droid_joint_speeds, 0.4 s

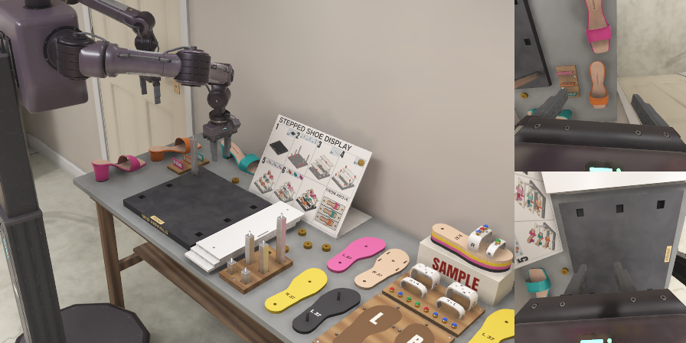R joints 85 36 -108 83 -68 -2 38, 520 -198 206, 1 0 -100, -99 -17 -1, 44. L joints 105 49 -125 97 -65 7 137, 492 279 269, 0 0 -100, 0 100 0, 110. Torso joints 928. Base. Camera -384 -1735 1106, 50 73 -48, 83 -56 1

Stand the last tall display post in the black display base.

[0.04, 0.53, -0.05, 0.04, 0.06, 0.05, -0.49, 0.60, 0.00, 0.00, 0.00, 0.00, 0.00, 0.00, 0.00, 0.00, 0.001, 0.000, 0.000, 0.000]
